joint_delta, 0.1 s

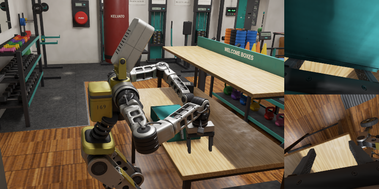R joints 122 96 -109 124 92 -98 -51, 318 -402 153, 9 0 -100, -98 18 -9, 80. L joints 99 7 -114 88 103 -49 -14, 428 -88 43, 3 -32 -95, 100 0 3, 99. Torso joints 314. Base. Camera -178 -1321 750, 23 91 -33, 97 -24 2

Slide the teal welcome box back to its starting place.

R500500500500500500501500 L506565491550493504481500 B500500500
